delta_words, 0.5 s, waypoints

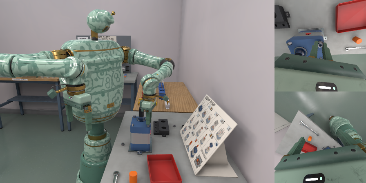R -223 328 685, 0 100 0, -77 1 64, 110. L 62 443 947, 0 100 -1, -34 -1 -94, 16. Base. Camera 621, 0 28 96, 100 0 0

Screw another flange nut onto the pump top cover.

R right 0 tipaway 0 L left 1 down 10 tipaway 0 close 16
